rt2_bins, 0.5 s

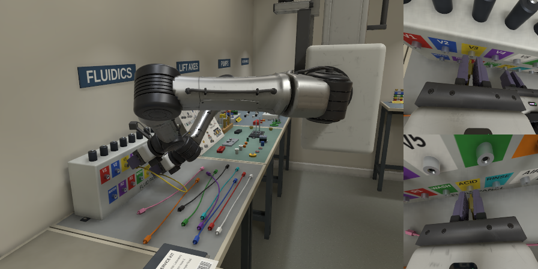R 623 18 71, 82 0 -57, 0 -100 0, 13. L 623 154 150, 82 1 -57, 1 -100 0, 13. Base. Camera 52 976 494, 35 -90 -25, -93 -36 -2

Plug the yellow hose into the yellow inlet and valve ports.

0 147 126 131 127 123 127 255 138 128 128 128 128 126 255 128 128 128
